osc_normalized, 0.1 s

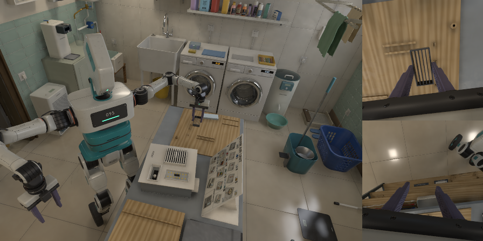R 450 -411 188, 0 0 -100, -41 91 0, 71. L 236 587 128, 0 1 -100, -74 -68 -1, 49. Base. Camera 1150 -323 1105, -61 51 -61, 60 80 7

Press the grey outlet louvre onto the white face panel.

[0.000, 0.000, 0.000, 0.000, 0.000, 0.000, -0.10, 0.060, -0.129, 0.042, 0.000, 0.000, 0.000, 0.39, 0.000, 0.000, 0.000]
